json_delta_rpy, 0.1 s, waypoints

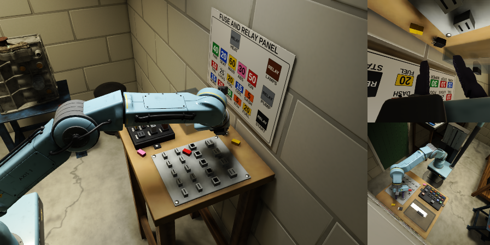R 817 10 939, 52 35 -78, -80 52 -30, 38. Base. Camera 425 -567 1509, 31 71 -63, 92 -40 0

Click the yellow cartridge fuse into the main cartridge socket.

{"arm": {"position": {"x": 45.2, "y": -27.6, "z": -25.5}, "rotation": {"roll": 14.7, "pitch": 6.7, "yaw": -16.4}}, "base": {"forward": 0.9, "left": -0.1, "turn_left": 0.0}}
